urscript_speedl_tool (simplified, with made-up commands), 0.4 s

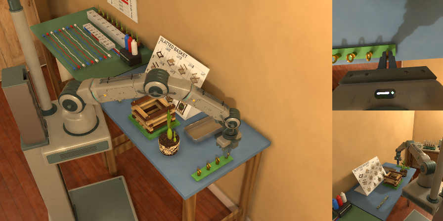R 261 1256 1107, 0 100 0, 81 0 59, 5. Base. Camera 1298, -1 66 75, 100 2 0

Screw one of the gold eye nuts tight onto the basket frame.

speedl(in_tool([0.086, -0.009, -0.159, 0.00, 0.00, -0.14]), a=5)
rq_move(255)
set_base([0.000, 0.000, 0.000])
